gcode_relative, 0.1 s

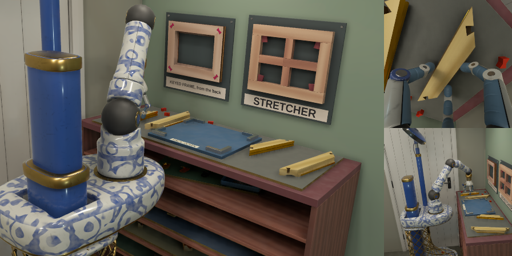R 444 318 35, 0 1 -100, -7 100 1, 57, tips 0 -38 146, 31 18 146, -31 18 146. Base. Camera -775 -881 519, 77 57 -30, 61 -79 6

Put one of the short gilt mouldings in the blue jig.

G91 G1 X0.0 Y0.0 Z0.0 A0.0 B0.0 C0.0 S42.9
M100 (thumb) 0.0 4.9 0.7
M100 (index) -4.9 -3.7 0.3
M100 (middle) 4.9 -3.7 0.3
